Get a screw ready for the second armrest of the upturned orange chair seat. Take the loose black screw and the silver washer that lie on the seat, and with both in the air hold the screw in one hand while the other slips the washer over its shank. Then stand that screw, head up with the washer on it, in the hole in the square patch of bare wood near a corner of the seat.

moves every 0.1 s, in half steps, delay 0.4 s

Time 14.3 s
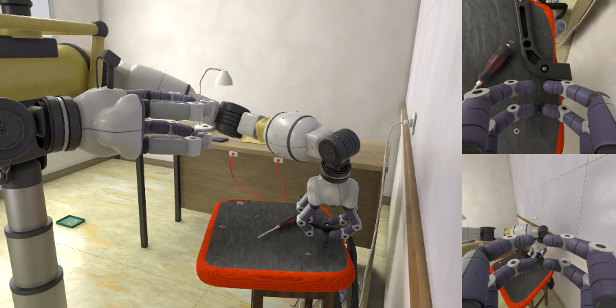C515 R488530426577507564564504423018t529478711i529522710m471522710r471478710e350597315 L583640520506594534599499485017t529521710i529479710m471479710r471521710e504561583

L500512503
L500510500
L498510499
L498510499
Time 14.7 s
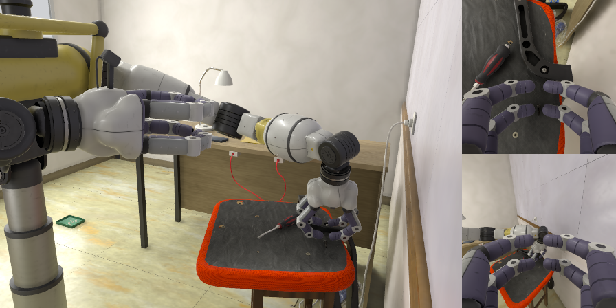C515 R488530427577507564564504423018t529478711i529522710m471522710r471478710e350597315 L583642521506594534599499485017t529521710i529479710m471479710r471521710e503561583

L498512499
L500512497
L500500500
Lr500501501
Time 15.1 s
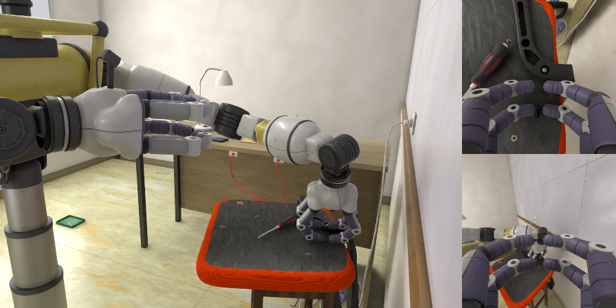C515 R488530426577507564564504423018t529478711i529522710m471522710r471478710e350597315 L583644521506594534599500485017t529521710i529479710m471479710r471521710e503562583

hold
hold
hold
hold
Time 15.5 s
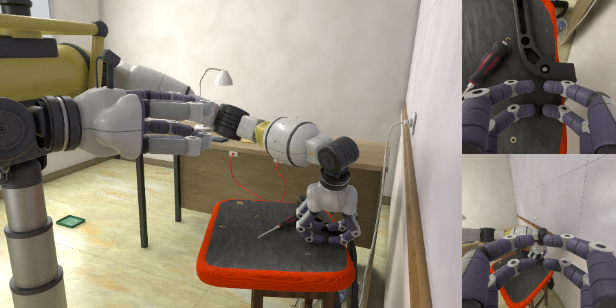C515 R488530426577507564564504423018t529478711i529522710m471522710r471478710e350597315 L583646521506594534599499485017t529521710i529479710m471479710r471521710e503563583

Lt500499500i500501500m500501500r500499500
L501500498t500495500i500505500m500504500r500495500
hold
Lt500496500i500505500m500504500r500495500
Lt500496500i500505500m500504500r500495500
Li500505500m500504500r500495500
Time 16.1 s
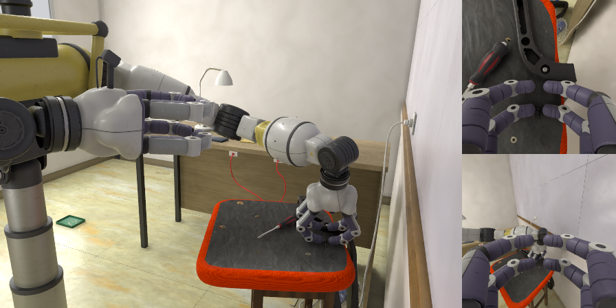C515 R488530426577507564564504423018t529478711i529522710m471522710r471478710e350597315 L583646521506594534599499485017t529521710i529479710m471479710r471521710e503563583

Lt500496500i500505500m500504500r500495500
Lt500496500i500505500m500499500r500501500
L499502502t500496500
L499504502t500500499i500502499m500503499r500497499
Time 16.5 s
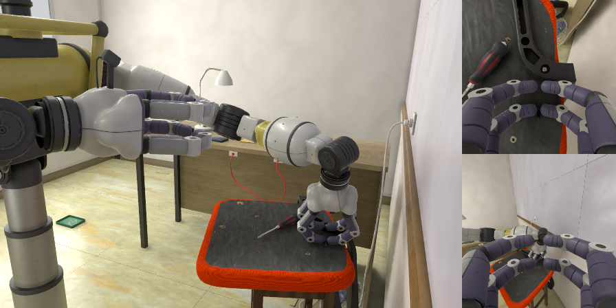C515 R488530427577507564564504423018t529478711i529522710m471522710r471478710e350597315 L583646521506594534599499485006t529516710i529485710m471484710r471515710e503563583

Li500502498m500504499r500495499
Lt500500499i500503498m500505499
L500504500
Lr500496498
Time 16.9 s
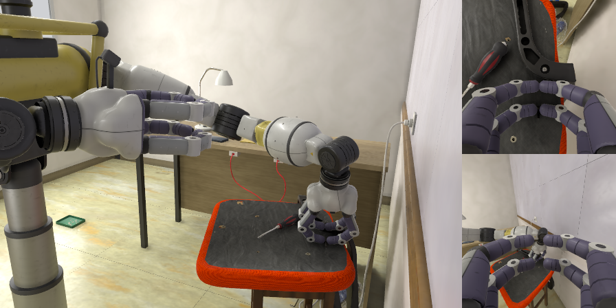C515 R488530426577507564564504423018t529478711i529522710m471522710r471478710e350597315 L583645521506594534599499485000t529512711i529489711m471484711r471515711e503563583

hold
hold
hold
R514514512497502503500 L500498503
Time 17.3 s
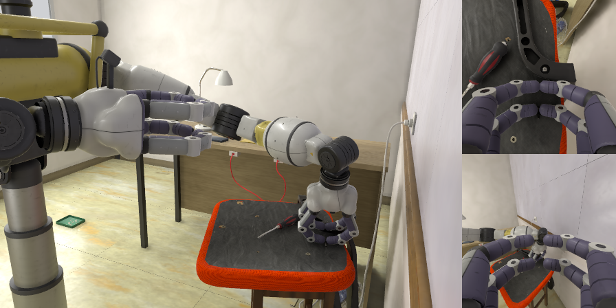C515 R488530426577507564564504423018t529478711i529522710m471522710r471478710e350597315 L583645521506594533599499485000t529513710i529490710m471485711r471514711e503563583

R526528525495502509500 L500488503
R542544540491504516500 L502472501
R552556547489506519500 L500456500
R557562553488508521500 L500442500
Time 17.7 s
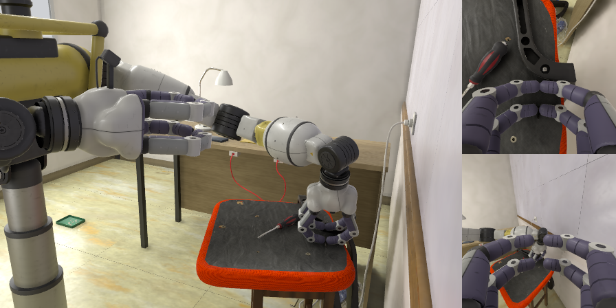C515 R488530427577507564564504423018t529478711i529522710m471522710r471478710e350597315 L583645521506594533599499485000t529513710i529490710m471485711r471513711e503563583

R559564555488508521500 L499438504498502499500e515454523
R559562555486506520500 L495436509497504497500e512456539
R556560552485506521500 L491436511494506495500e510458550
R557562553486508522500 L488440514494508492500e508452562
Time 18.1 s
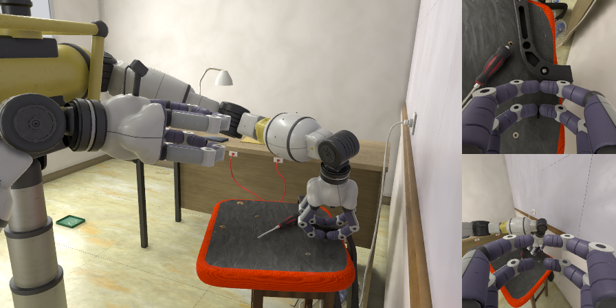C515 R496540434577518561561505421018t529478711i529522710m471522710r471478710e363599321 L583640521506594534599499485000t529513710i529490710m471485711r471513711e504560584

R557560553488508521500 L489440517494510492500
R557560553488506521500 L487438518492510494500e499466560
R559562555486506522500 L487438518492510494500e501450561
R560564556486508522500 L487440518492508494500e498452558
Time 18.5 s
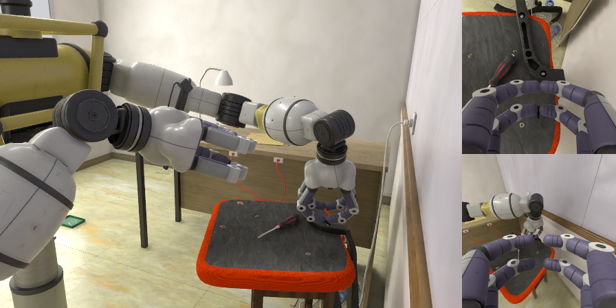C515 R509555446576535555556506418018t529478711i529522710m471522710r471478710e383599333 L582626522511594532598495481000t529513710i529490710m471485711r471513711e506551593

R557562553486508520500 L486440517492508494500
R560562553486508520500 L487436515492510494500
R557560553486506520500e569476574 L487442518492510494500
R557562553486506520500e565476578 L489440519494510492500
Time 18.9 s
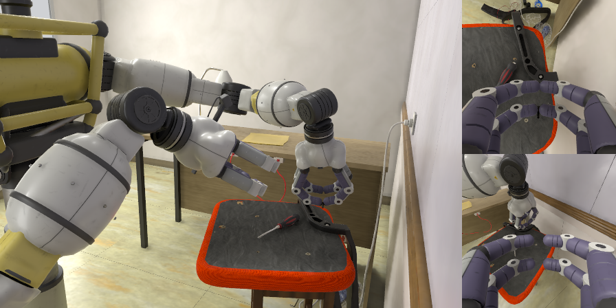C515 R522569458571552547551508415018t529478711i529522710m471522710r471478710e401597346 L580612526521594527595486474000t529513710i529490710m471485711r471513711e506542607

R559562555489508519500e561474580 L487438518494510492500
R559560555487508518500e558470580 L489438517494510492500
R560564556487508518500e557466587 L489440517494510492500
R559564555487508518500e553464589 L487442518494508492500
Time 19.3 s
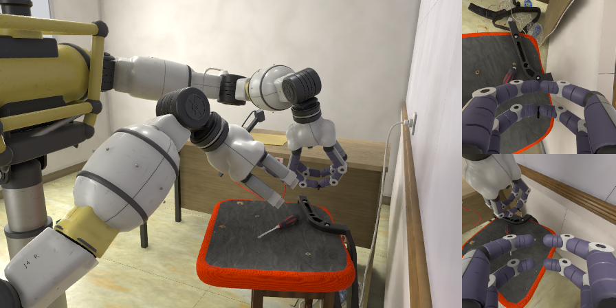C515 R535584469564567538546506412018t529478711i529522710m471522710r471478710e417592361 L577599529530593520592477468000t529513710i529490710m471485711r471513711e504536619

R560564553487508518500e551458595 L487438518494510492500
R561562554487508518500e546454601 L487438518494510492500
R560564556489508517500e546438594 L487438518492510491500
R555568549488506514500e541434582 L487442518492510491500
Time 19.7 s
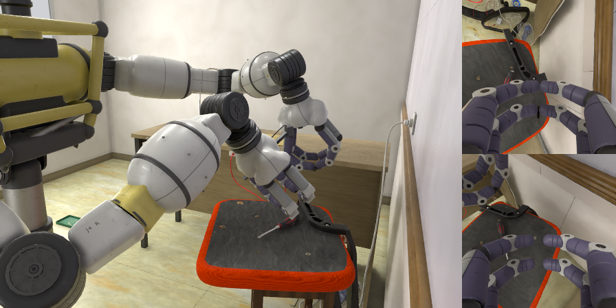C515 R548599481554579529541505409018t529478711i529522710m471522710r471478710e430585379 L574585532538591513587469461000t529513710i529490710m471485711r471513711e501531630

R547574540489504509500e530442573 L489442517494510492500
R535582527495504503500e514470548 L489442517494510492500
R524584512 L488446514494510492500
R513564503 L492462509495506493500
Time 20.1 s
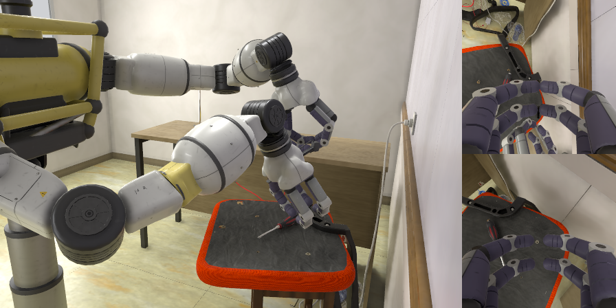C515 R560614493541589518536503407018t529478711i529522710m471522710r471478710e442572401 L572571536546589505581460457000t529513710i529490710m471485711r471513711e497527640

R509544502 L496474507498504496500
R504520501
hold
hold
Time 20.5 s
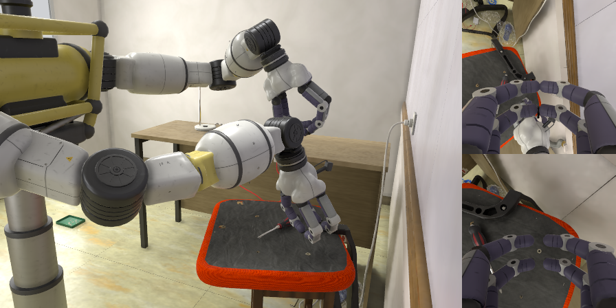C515 R568631498535593512533499406018t529478711i529522710m471522710r471478710e447563415 L569558539552585497574452453000t529513710i529490710m471485711r471513711e492523649

L500500500
hold
hold
hold
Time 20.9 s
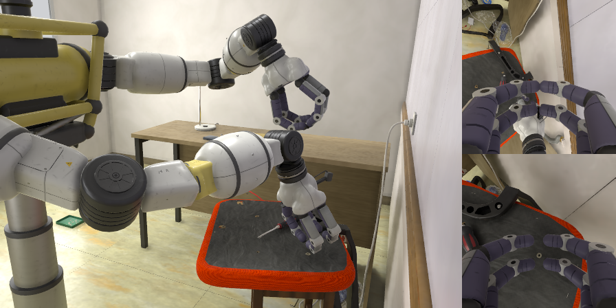C515 R569637499537592513533499406018t529478711i529522710m471522710r471478710e445566416 L569555540554584495572451452000t529513710i529490710m471485711r471513711e491523651

hold
R502504501
R504508501
R506510502
R506508502
R506508502500500500500
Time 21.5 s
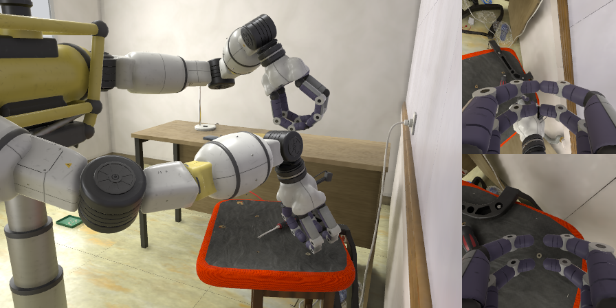C515 R569637499537592513533500406018t529478711i529522710m471522710r471478710e445566415 L569555540554584495572451452000t529513710i529490710m471485711r471513711e491523651

R506508502
R506510502
R504510501
R504508501
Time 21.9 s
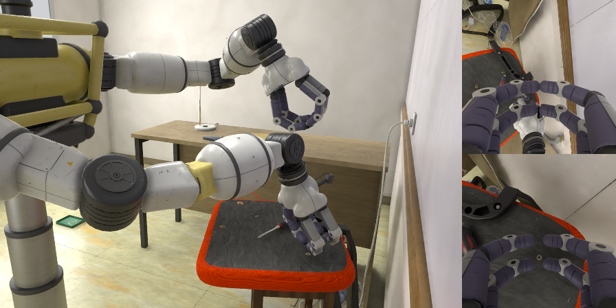C515 R570639499537592513533500406018t529478711i529522710m471522710r471478710e445566417 L569555540554584495572451452000t529513710i529490710m471485711r471513711e491523651

R504508501
R503510503
R502512501
R500510500
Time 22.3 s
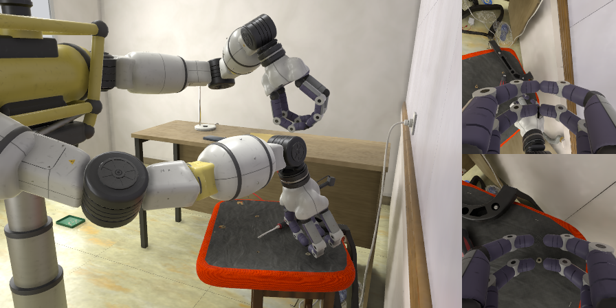C515 R572641499537592513533500406018t529478711i529522710m471522710r471478710e446566419 L569555540554584495572451452000t529513710i529490710m471485711r471513711e491523651

R498510499
R497510500
R497510500
R498510499
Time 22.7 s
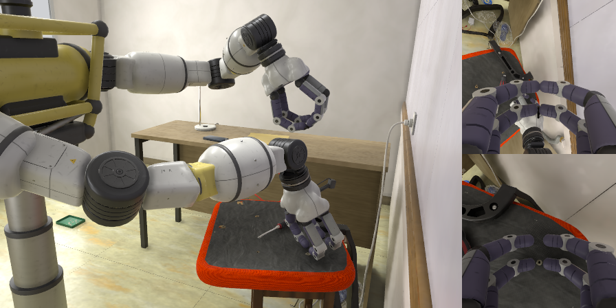C515 R572643500537592513533500406018t529478711i529522710m471522710r471478710e445566421 L569555540554584495572451452000t529513710i529490710m471485711r471513711e491523651

R500500500
Rm500501501r500499501
hold
hold
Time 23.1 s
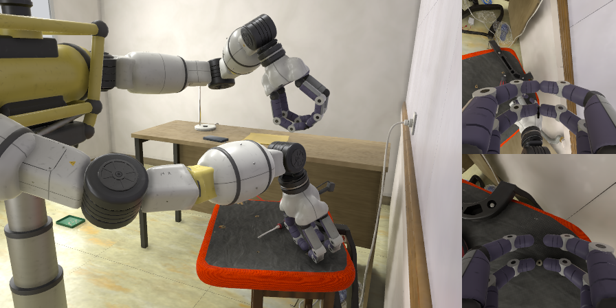C515 R572645500537592513533500406018t529478711i529522710m471521710r471479710e445567420 L569555540554584495572451452000t529513710i529490710m471485711r471513711e491523651

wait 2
Rt500505500i500495501m500495501r500504501
Ri500495500m500495500
Rt500505500i500495500m500495500r500505500
Rt500504500i500494500m500495500r500505500
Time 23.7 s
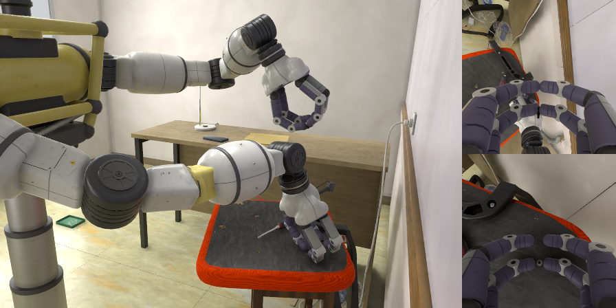C515 R572645500537592513533500406018t529478711i529522710m471522710r471478710e445567420 L569555540554584495572451452000t529513710i529490710m471485711r471513711e491523651

Rt500504500i500495500m500495500r500505500
Rt500504500i500495500m500495500r500505500
Rt500504500i500495500m500500499r500500499
Rt500504500m500500499r500500499
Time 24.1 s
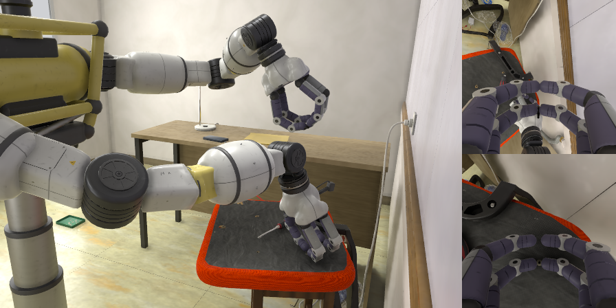C515 R572645500537592513533500406008t529483711i529517711m471517710r471483710e445567420 L569555540554584495572451452000t529513710i529490710m471485711r471513711e491523651

Rt500500499i500499499m500497498r500503498
Rt500500499i500498498m500496499r500505499
hold
R503502500
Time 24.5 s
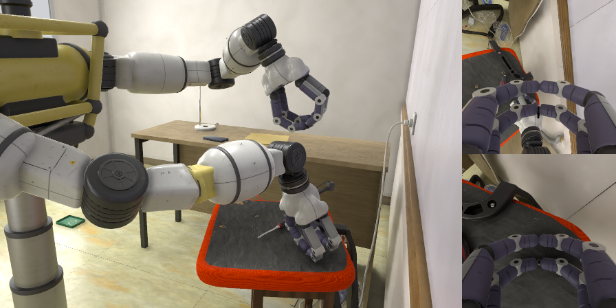C515 R572645500537592513533500406000t529488711i529511711m471515711r471484711e445567420 L569555540554584495572451452000t529513710i529490710m471485711r471513711e491523651

Rm500495498r500504498
hold
hold
R500492500 L498498496
R500478500 L498498490
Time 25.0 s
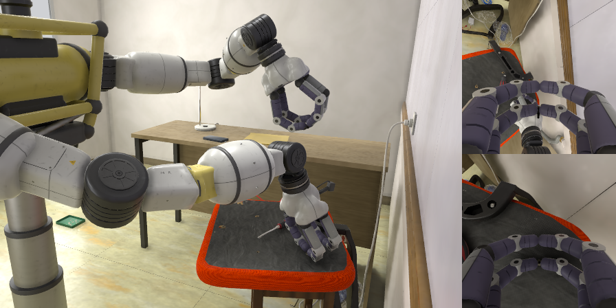C515 R572645500537592513533500406000t529487710i529511710m471516711r471484711e445567420 L569555540554584495572451452000t529513710i529490710m471485711r471513711e491523651

R500452500 L494494482
R497430497503500500500 L492492475
R491416489510498495500 L490490468
R484410479519498487500e487526403 L488490461
R478418471526496485500e472548390 L488488458
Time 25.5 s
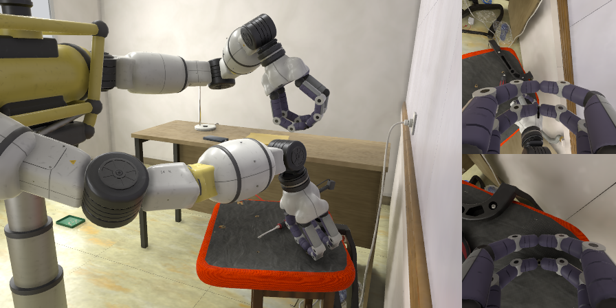C515 R572643500537592513533500406000t529487710i529511710m471515711r471484711e445566420 L569555539554584495572451452000t529513710i529490710m471485711r471513711e491523650

R475426471530494483500 L490488463500498500500
R475428471531494482500 L488490464
R473426470532494480500 L488490461
R475426471531494482500 L487488463
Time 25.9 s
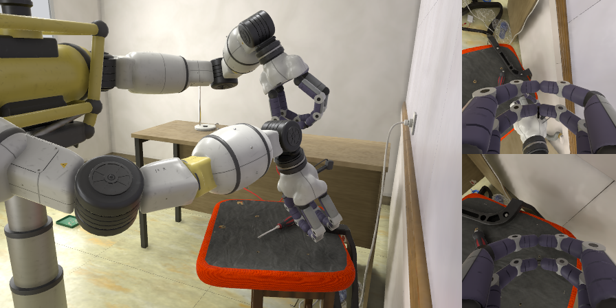C515 R570625498543588519534504406000t529487710i529511710m471515711r471484711e445566406 L566553532554584495572450452000t529513710i529490710m471485711r471513711e495522644

R475428471531494482500e446552431 L490490463
R474426472532494480500 L490490463
R475426471532496480500 L490488463
R476428472532496480500 L490488463
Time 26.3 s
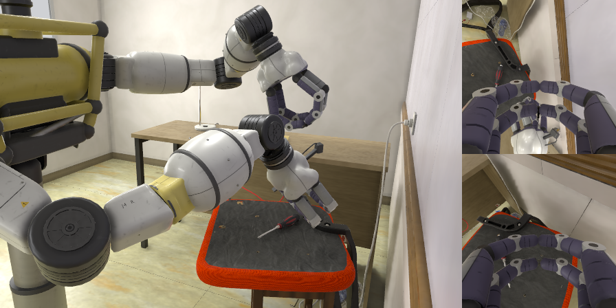C515 R565607493554575538538518409000t529487710i529511710m471515711r471484711e436577383 L564550524554584495573450453000t529513710i529490710m471485711r471513711e499521637

R475428474531494479500e468528470 L488490464e512472471
R474428472532494477500t500501499e443548462 L487490460e508456475
R475426471533496476500e439550470 L487486463e509464474
R476430472532496477500e444542474 L487488463499500502500e510482469
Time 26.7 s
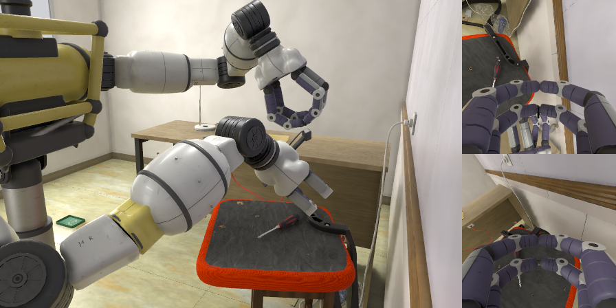C515 R560590487562556554545532416000t529487710i529511710m471515711r471484711e425587370 L561547515554584495573450453000t529513710i529490710m471485711r471513711e502519629

R478428476531494479500e450536479 L491490464e508474472
R476428472532496477500e453534481 L490490463e505460475
R475426471532496477500e456530484 L485488462e505468473
R476428472532496477500 L484490466498500499500e506482471
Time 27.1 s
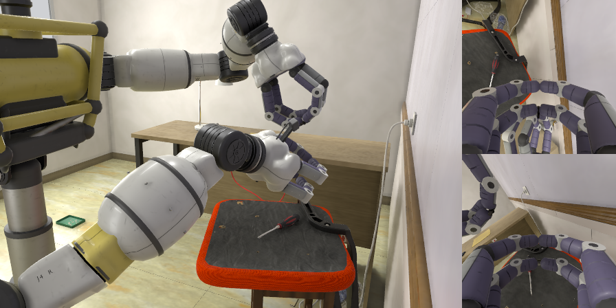C515 R554572482568532566553542426000t529488710i529511710m471515711r471484711e413597361 L558545507554584496573450453000t529513710i529490710m471485711r471513711e504512622

R480428478531496479500 L488494471
R480436480528496479500 L488498477
R483444480525498482500 L490500481499500502500
R490462484519498487500 L492500488e501492493
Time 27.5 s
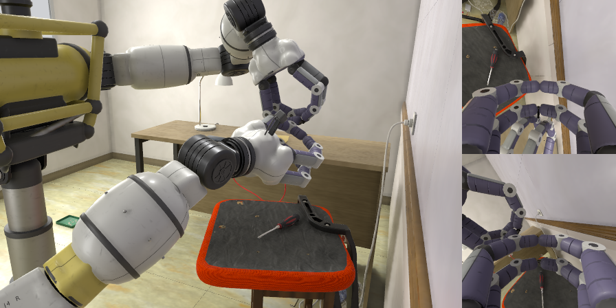C515 R549555476568506573562548438000t529488710i529511710m471515711r471484711e404603357 L556543499554584496573450453000t529513710i529490710m471485711r471513711e506506616

R495476490512498492500 L495500493e498482499
R498488496507500495500
hold
hold
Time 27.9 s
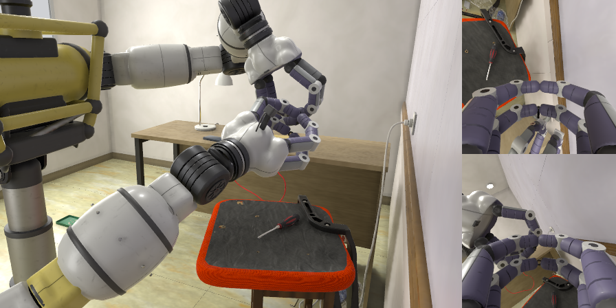C515 R544540472566482573570550449000t529488710i529511710m471515711r471484711e398607355 L553542493554584495573450454000t529513710i529490710m471485711r471513711e507504611

hold
hold
hold
hold
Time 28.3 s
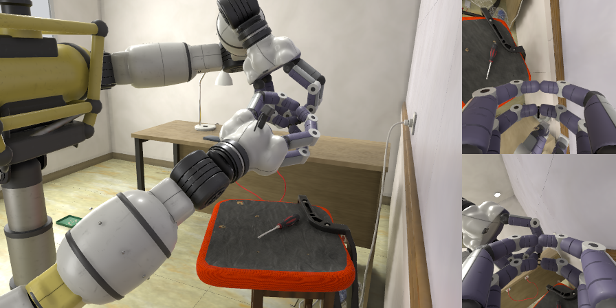C515 R543536471564476573572550452000t529488710i529511710m471515711r471484711e397608357 L552542492554584495573450454000t529513710i529490710m471485711r471513711e507502610

hold
L497500497
L495502493
L494504492
L494504492
L495502493
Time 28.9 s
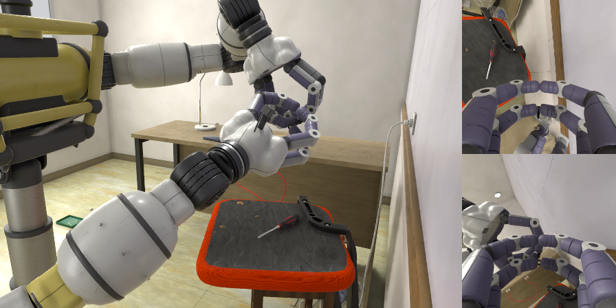C515 R543536471565476572572550452000t529488710i529511710m471515711r471484711e397609357 L553542492554584495573450454000t529513710i529490710m471485711r471513711e507502610

L495502493
L494502492
L492502494
L494502492
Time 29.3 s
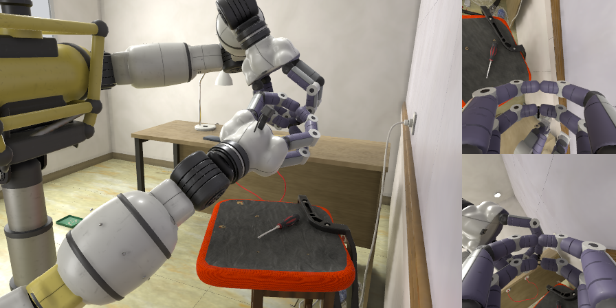C515 R543536471565476572572550452000t529488710i529511710m471515711r471484711e397609357 L551543491554584495573450454000t529513710i529490710m471485711r471513711e507502609

L495502493
L495502493
L495500493
L494500492
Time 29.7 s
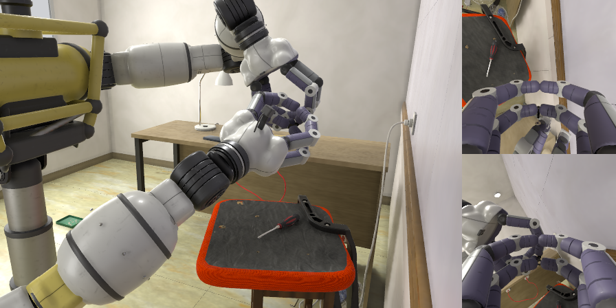C515 R543536471565476572572550452000t529488710i529511710m471515711r471484711e397609357 L550543489554584495573450454000t529513710i529490710m471485711r471513711e508502608

L495500490
L496500492e499486492
L495500493e497476497
L494498492e496472499
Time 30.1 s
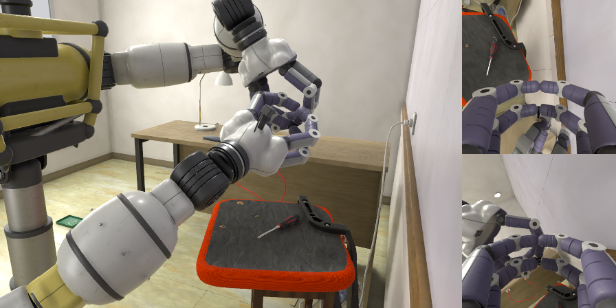C515 R543536471565476572572550452000t529488710i529511710m471515711r471484711e397609357 L549543488554584495573450454000t529513710i529490710m471485711r471513711e508502606

L495500490e497478497
L496500492e498486496
L495500493
hold
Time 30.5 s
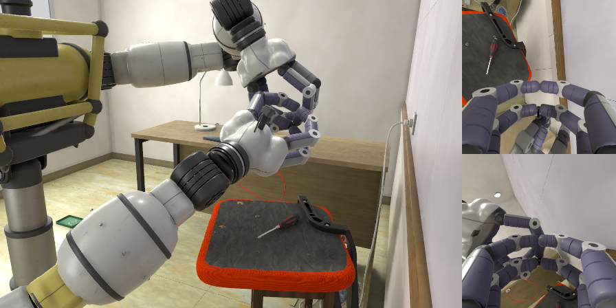C515 R543536471565476572572550452000t529488710i529511710m471515711r471484711e397609357 L548543486554584495573450454000t529513710i529490710m471485711r471513711e508500605

hold
hold
hold
hold
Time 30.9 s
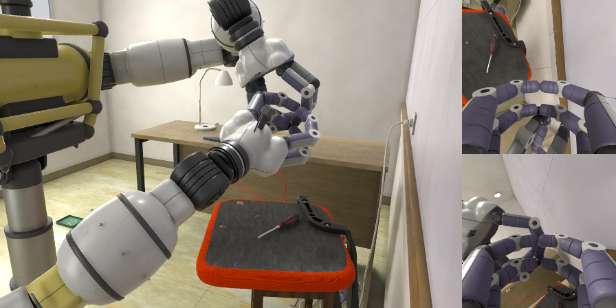C515 R543536471565476572572550452000t529488710i529511710m471515711r471484711e397609357 L547543484554584495573450454000t529513710i529490710m471485711r471513711e507496604

hold
hold
hold
hold
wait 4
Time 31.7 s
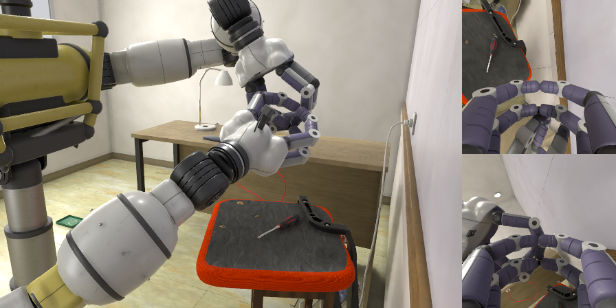C515 R543536471565476572572550452000t529488710i529511710m471515711r471484711e397609357 L547543484554584495573450454000t529513710i529490710m471485711r471513711e507496604

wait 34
Lt500500499i500500499m500502498r500498498
Lt500505500i500494500m500497499r500503499
Lt500509501i500489500m500493500r500508500
Lt500509500i500489500m500493500r500509500
Lt500505500
Lr500503500
hold
hold
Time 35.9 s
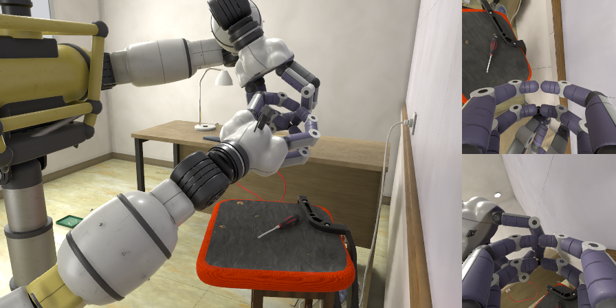C515 R543536471565476572572550452000t529488710i529511710m471515711r471484711e397609357 L547543484554584495573450454006t529517711i529485710m471483710r471516710e507496604

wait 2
L505500504499502502500
L507500511496504502500
R493496502503498500500 L506496521490508502500
R485490506506496500500 L501492530486512504500
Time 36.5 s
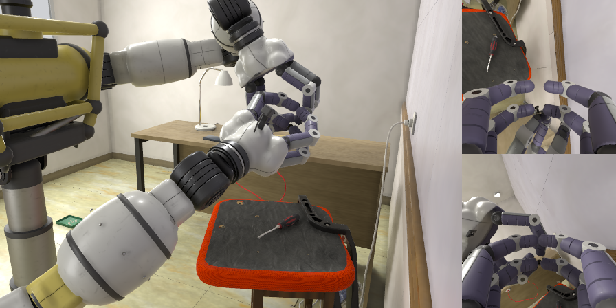C515 R543536471565476572572550452000t529488710i529511710m471515711r471484711e397609357 L547543484554584495573450454019t529522711i529478710m471478710r471522710e507496604

R473482511512492502500 L483482533482516509500
R461474512519486503500 L466474528483518511500
R454470514521484500500 L454468524481518513500
R453468515521486500500 L452466520480518514500
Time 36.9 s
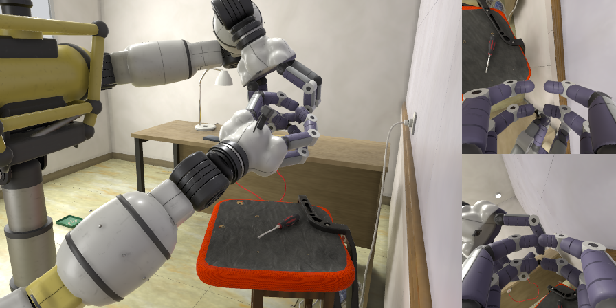C515 R542536471564475573573551454000t529488710i529511710m471515711r471484711e397609357 L548543487553584489572449453019t529522711i529478710m471478710r471522710e507498609

R455470517521486500500 L454468521478520513500
R456470515521486500500 L455470519476520513500
R456472518521484500500 L453472518474520515500
R456470518523484501500 L453470515473522516500
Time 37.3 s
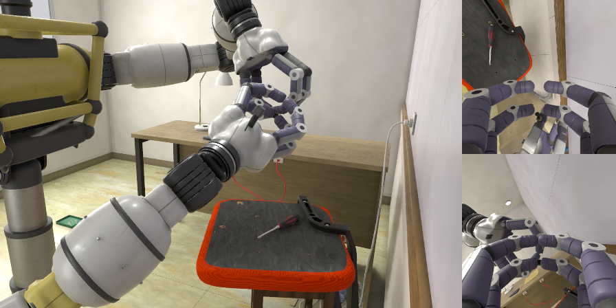C515 R533530473557466575576557468000t529488710i529511710m471515711r471484711e394614362 L539537492544585471570448451019t529522711i529478710m471478710r471522710e502502626

R457472516523486501500 L453470513473520516500
R456470515521486500500 L451472508473520516500e461526564
R456470515521486500500 L450472507471520515500e460530563
R459472518521486500500 L451470508471518515500
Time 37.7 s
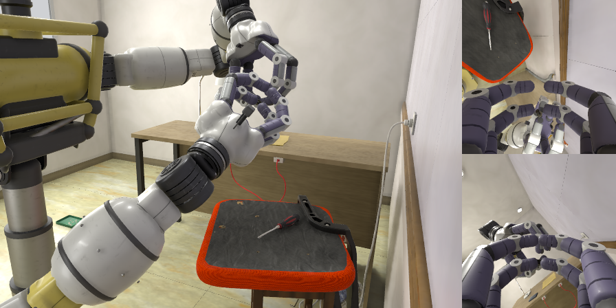C515 R523523477550456575577562485000t529488710i529511710m471515711r471484711e390621372 L529530495530581451567445450019t529522711i529478710m471478710r471522710e496508642

R458472519521486500500 L450474507471518515500
R458472519521486500500 L451476503471518515500
R458472519520486501500 L449476502470516514500
R462474517518486500500 L452476501470516514500
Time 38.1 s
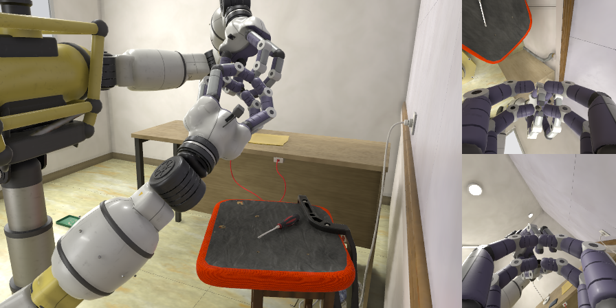C515 R513516480543445572577564502000t529488710i529511710m471515711r471484711e386627383 L517522496514572432566442452019t529522711i529478710m471478710r471522710e488514656

R468480513516488500500 L463482500477514512500
R479486509511492499500 L479490500485508508500
R490494502 L488494498
L493498499497504503500
